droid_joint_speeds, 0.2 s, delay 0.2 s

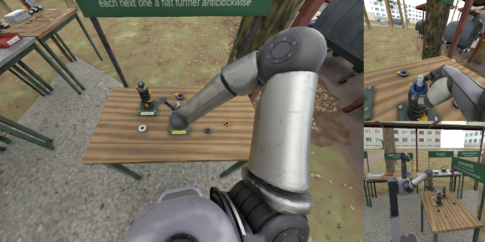R joints 134 17 34 128 51 67 16, 504 -75 164, 59 32 -74, 47 -88 0, 22, tips 12 15 104, 12 61 106, 5 38 55, -8 35 49. Torso joints 817. Base. Head -11 57. Camera 120 -15 627, 54 -10 -84, -19 -98 0

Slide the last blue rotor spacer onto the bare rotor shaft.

[-0.01, -0.01, 0.00, -0.01, 0.00, 0.01, 0.01, 0.72, 0.003, -0.026, 0.000, 0.000, 0.026, 0.000, 0.000, 0.000, 0.000, 0.000, 0.006, -0.002, 0.000, 0.000, 0.000, 0.00, 0.00, 0.00]
